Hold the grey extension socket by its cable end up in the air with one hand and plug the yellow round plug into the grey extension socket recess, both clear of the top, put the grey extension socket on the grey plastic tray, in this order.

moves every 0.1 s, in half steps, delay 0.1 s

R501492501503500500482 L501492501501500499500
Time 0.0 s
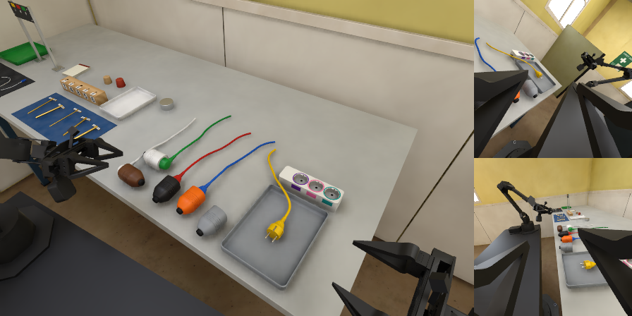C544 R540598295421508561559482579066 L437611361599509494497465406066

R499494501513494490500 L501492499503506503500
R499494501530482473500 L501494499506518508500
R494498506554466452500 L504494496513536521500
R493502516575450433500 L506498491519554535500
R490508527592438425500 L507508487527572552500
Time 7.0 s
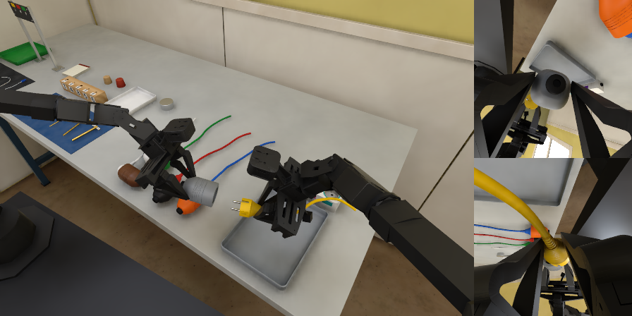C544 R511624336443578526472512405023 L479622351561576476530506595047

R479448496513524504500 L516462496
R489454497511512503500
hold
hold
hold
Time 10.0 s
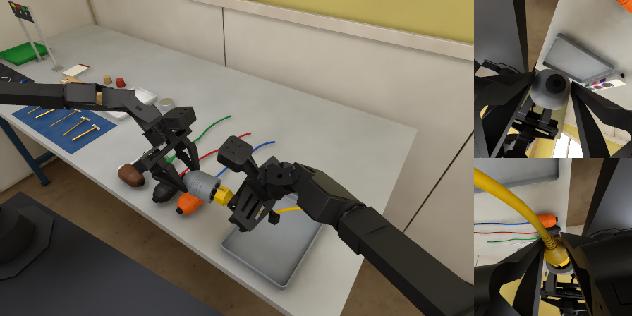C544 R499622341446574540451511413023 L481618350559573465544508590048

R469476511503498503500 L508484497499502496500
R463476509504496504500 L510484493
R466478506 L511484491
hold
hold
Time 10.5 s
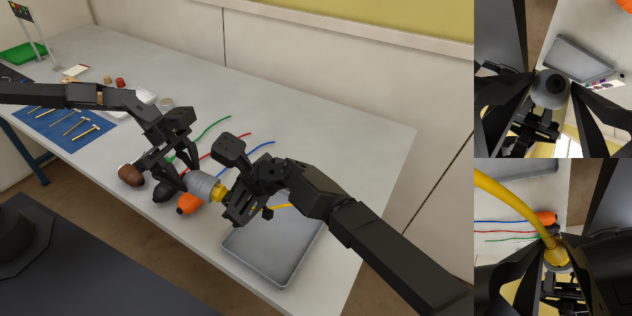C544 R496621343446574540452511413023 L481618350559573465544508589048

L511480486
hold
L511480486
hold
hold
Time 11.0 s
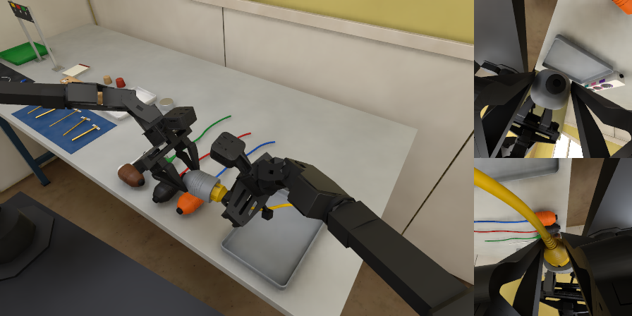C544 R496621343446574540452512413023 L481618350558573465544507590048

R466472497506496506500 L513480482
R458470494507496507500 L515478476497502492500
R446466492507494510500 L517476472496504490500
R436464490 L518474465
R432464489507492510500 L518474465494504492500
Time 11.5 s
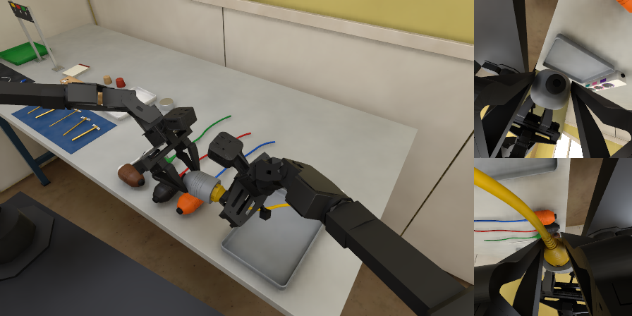C544 R495621343446574540452512413023 L481618350559573465545507589048

R424462489509492511500 L520474460
R419460485 L522474455493504490500
R416460482509490514500 L522472452
L522470449
hold
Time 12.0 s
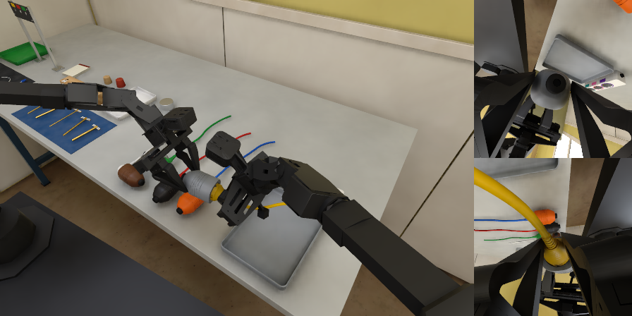C544 R494621344447574541452512413023 L481618350558573465545507589048

hold
R418458478 L524470448
hold
R416456479511490514500
R416456479514490511500
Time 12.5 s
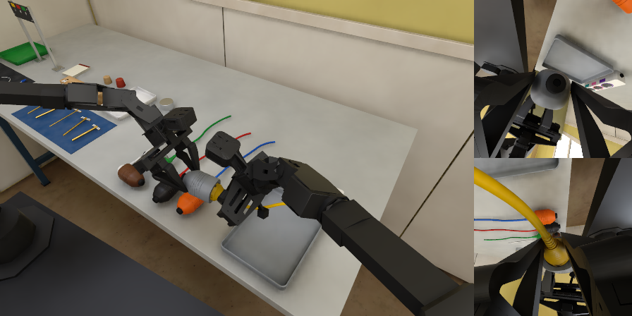C544 R494621344447574541452513413023 L481618350558573465545506589048

R416456476507490516500
R418456475500488517500 L522470446
R421456475504488516500
R424456475511490511500
R424456475507490516500
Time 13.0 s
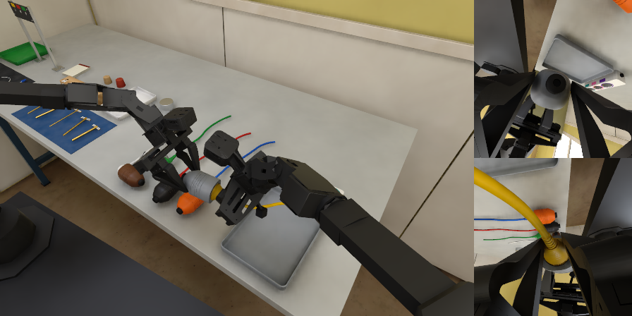C544 R494621344446574541451512413023 L481618350558573466545506589048

R424456475501490518500
R422456473501490518500
R424456475504490516500
R422456476509490514500
hold
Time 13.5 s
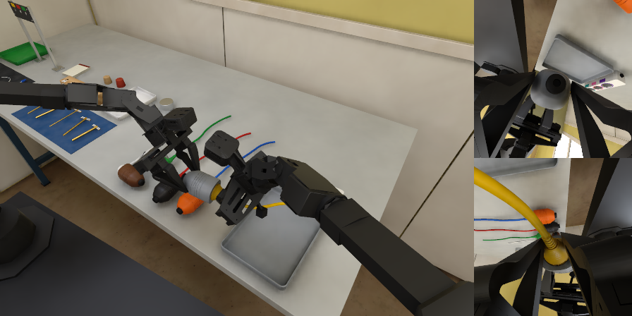C544 R494621344446574540452512413023 L481618350558573466544507589048

hold
hold
hold
R445464485506492511500 L517472463493504490500
R465470493504496507500 L511476477494502492500
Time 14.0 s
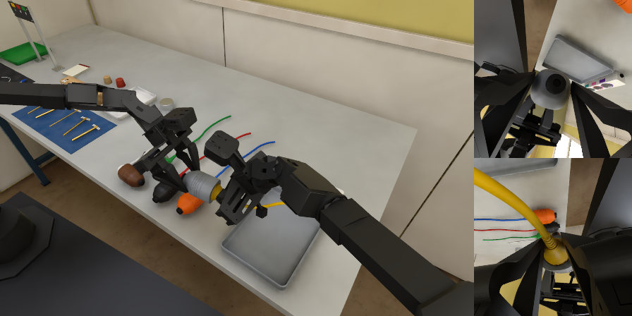C544 R494621344446574540452512413023 L481618350558573466544507589048

R482476499504498504500 L508480489494500494500
R494480503503500503500 L504484499496500496500
R500484506501500501500 L503484503497498497500
R506486508 L501486507
L501486507500498497500
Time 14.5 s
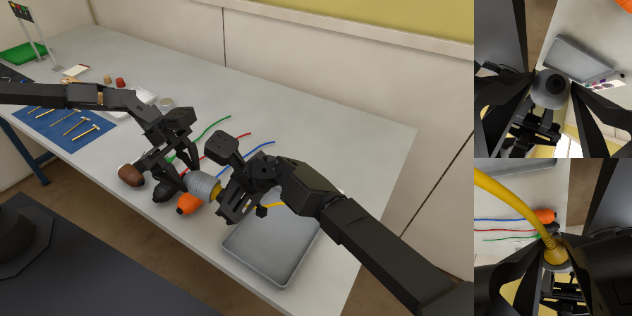C544 R494621344446574540452512413023 L481618350558573465544508589048

hold
R504486507 L503486506
R503484506 L503484503
R500484506 L504484501
hold
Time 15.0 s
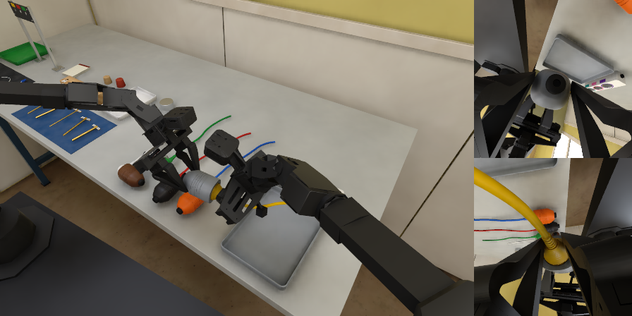C544 R494621344446574540452511413023 L481618350559573465544508589048

hold
R500482506504500501525
hold
hold
hold
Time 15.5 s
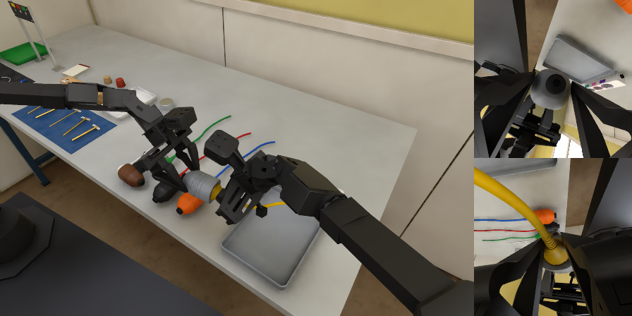C544 R494621344446574539452511413023 L481618350558573465544508589048

hold
hold
hold
hold
R508476500 L516480499
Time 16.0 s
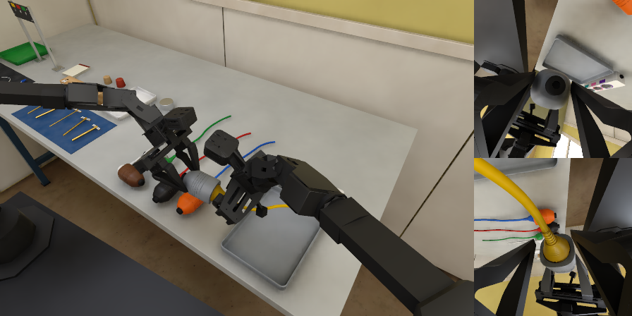C544 R494621344446574540452511413048 L481618350558573465544508590048

R520464491 L534476494500496494500
R544450479 L554472488500486494500
R573434460 L572470484500474494500
R597416447 L585470483500462492500
R612416442510502504500 L593472483501456490500
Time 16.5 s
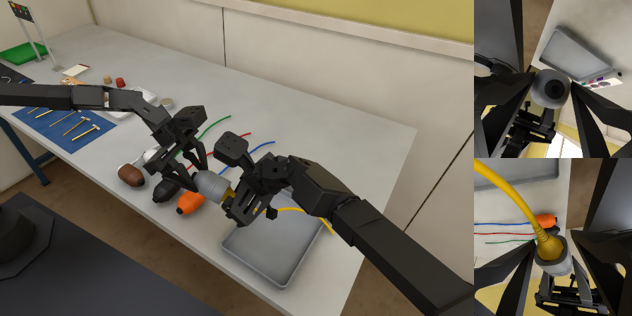C544 R500620341447576538453511413048 L487617349561573470535509593047

R617424436 L598474481503452489500
R617432430 L599472480503452489500
R619438426 L600472478504454487500
R619442426508500503500 L600474481504454487500
R620448427 L596482483504454490500
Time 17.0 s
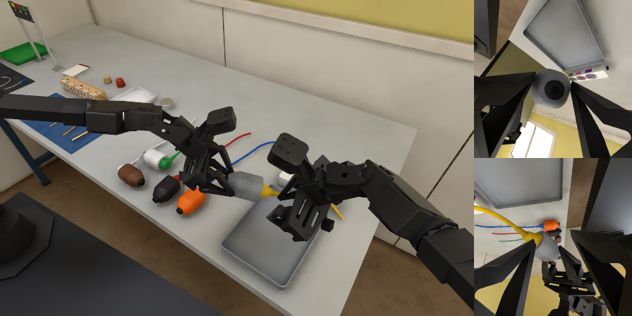C544 R519613331447575539453512413048 L503616346569572490506509599047

R623454430 L589488484504454490500
R623458433 L579496483504454490500
R621462437 L568506483504454490500
R603464444 L554524486504460490500
R573470457 L538548490504470493500
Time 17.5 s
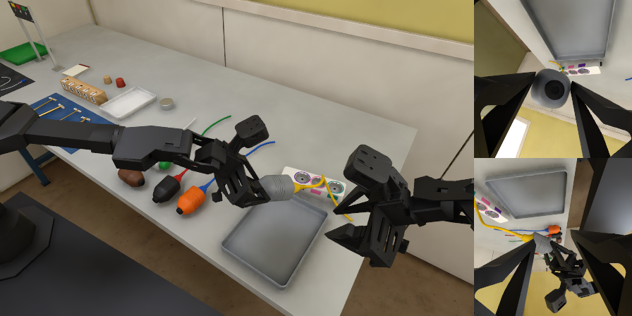C544 R543608319446575539453513412048 L518617343570570513473509596047

R542474472 L524574493504480493500
R518478482 L513598493
L503616492
L491628492
L486630492
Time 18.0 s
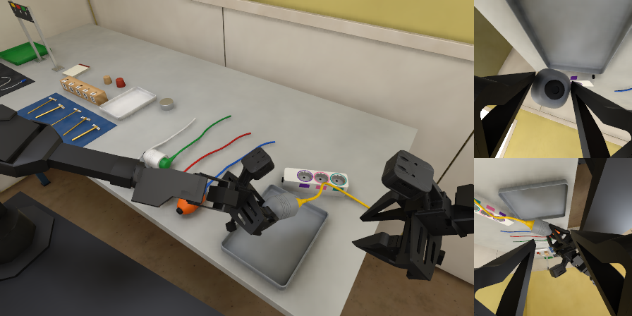C544 R553606314446574540452512413048 L523637342569568525458509590047

L484630490
L486614489
L491588489
L496552490
L499524493
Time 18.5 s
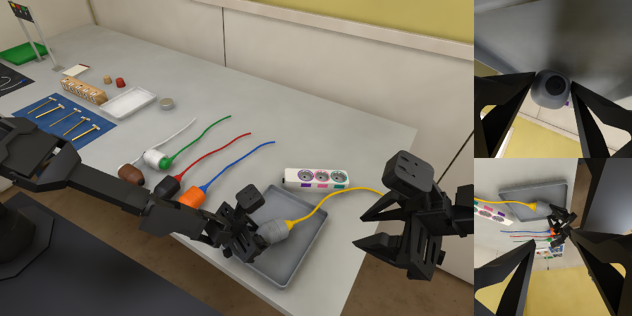C544 R553606314446574540452512413048 L520660340570567525458509591048

hold
hold
L496518496499500504518
hold
L499506496
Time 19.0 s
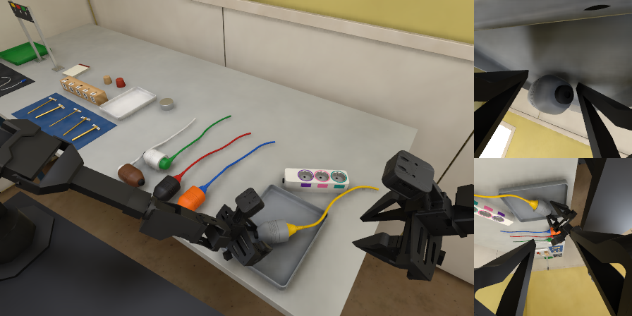C544 R553606314446574540452512413048 L520661340570567525459508591065

hold
L500500497
L497480500497496497500
L496456501497496494500
L486424500497496492500
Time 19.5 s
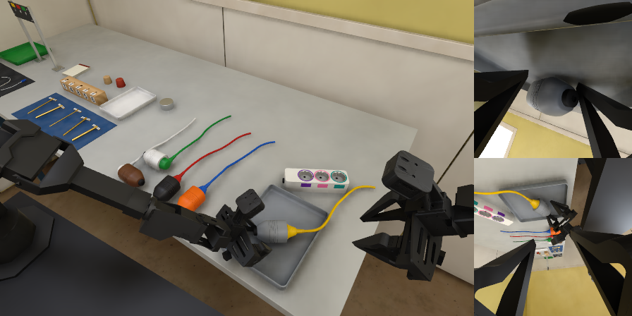C544 R553606314446574540452512413048 L520662340570567525460507592065

L477390494496496490500
L469360486
L462340479
L449342475
L441352472499500487500
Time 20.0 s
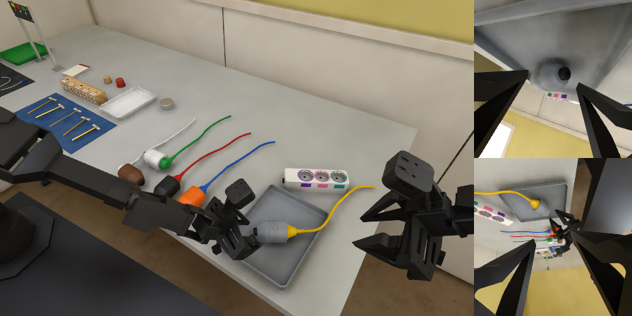C544 R553606314446574540452512413048 L513651339569568526458507591065

L443370475
L453388479
L469412486
hold
hold
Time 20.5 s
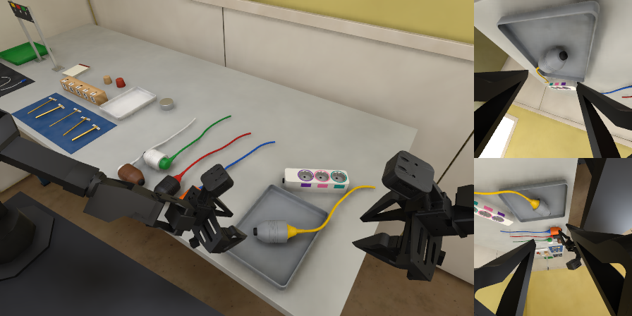C544 R553606314446574540452512413048 L504638335570567526458508591065

hold
R503484517497516497518
R507490541489534494500
R512500579483550492500
R516514612480556492500
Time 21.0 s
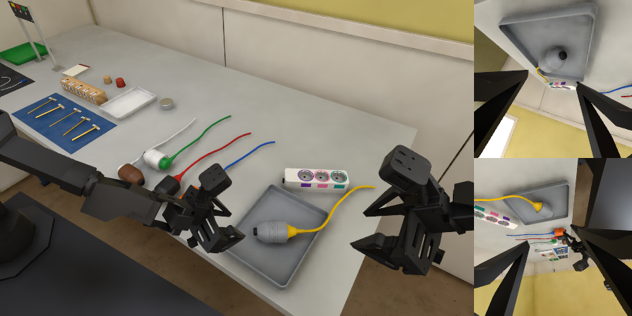C544 R553606316451577541444508418066 L504637335570567526458508591065

R519526631484556493500
R520532639489554492500
R522538640494550494500
R520540639497546494500
R520540639501544496500
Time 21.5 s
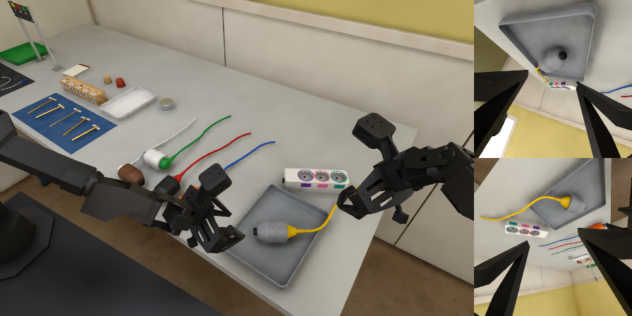C544 R557613339471584546417502444066 L503637335569567526458508591065

R520538639503542497500
R522542640507540499500
R523546641508540500500
R522546643511540500500
R517544644514540503500
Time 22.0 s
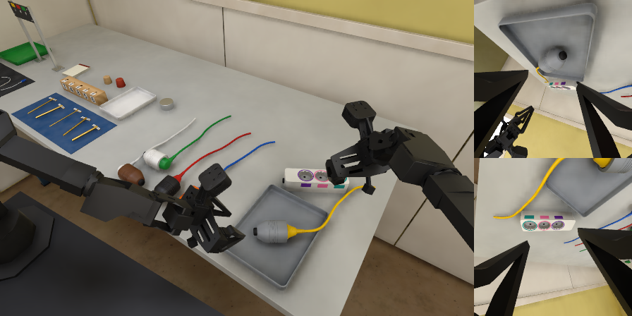C544 R562624364486585552404502471066 L503637335569567526458508591065

R516542643517540503500
R517546639520540506500
R516550634521536504500
R515554627520532506500
R506546605517520503500
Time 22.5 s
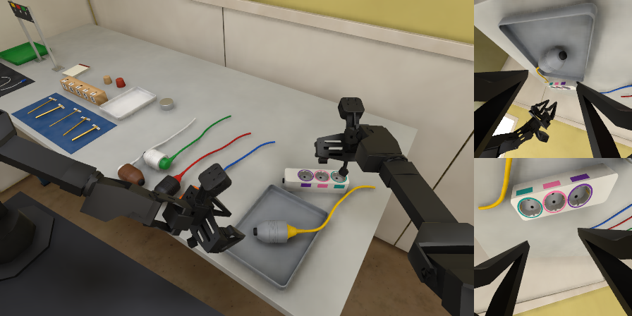C544 R566637389499580560400500499066 L503637335569567526458508591065

R502534578
R496512550
R496494530
hold
hold
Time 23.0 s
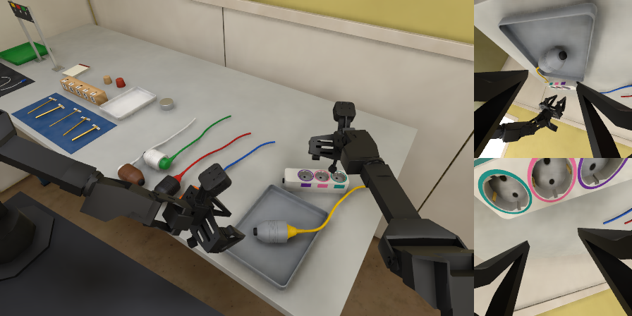C544 R567645401503577563400499505066 L503637335569567526458508591065

hold
hold
R497492514
R499506521
R502520527504502499500
